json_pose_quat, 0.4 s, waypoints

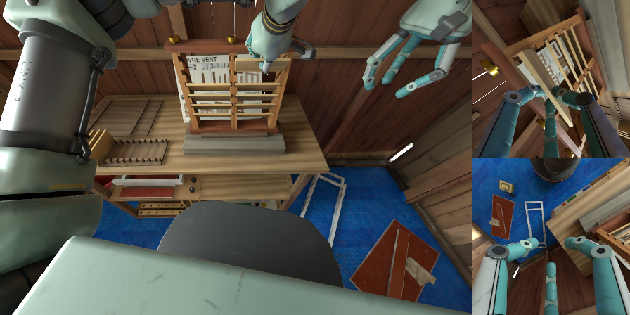R 486 -260 385, 0 -1 -100, 82 58 -1, 49, tips 0 -33 147, 28 16 147, -28 16 147. L 590 17 376, 68 13 -72, -71 -13 -69, 12, tips 0 10 147, 13 -9 147, -14 -9 146. Base. Camera 100 11 561, 60 10 -80, 16 -99 0
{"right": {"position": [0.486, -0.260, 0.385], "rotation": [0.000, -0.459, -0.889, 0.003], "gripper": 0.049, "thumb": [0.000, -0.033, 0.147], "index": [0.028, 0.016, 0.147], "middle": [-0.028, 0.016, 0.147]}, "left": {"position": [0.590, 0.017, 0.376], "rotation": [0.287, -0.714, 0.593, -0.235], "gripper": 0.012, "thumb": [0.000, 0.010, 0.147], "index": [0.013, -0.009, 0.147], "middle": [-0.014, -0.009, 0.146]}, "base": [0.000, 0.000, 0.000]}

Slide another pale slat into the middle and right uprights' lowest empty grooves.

{"right": {"position": [0.486, -0.261, 0.385], "index": [0.029, 0.015, 0.147], "middle": [-0.028, 0.015, 0.147]}, "left": {"position": [0.608, 0.020, 0.354], "gripper": 0.000, "thumb": [0.000, -0.002, 0.141], "index": [0.011, -0.001, 0.144], "middle": [-0.011, -0.001, 0.144]}}
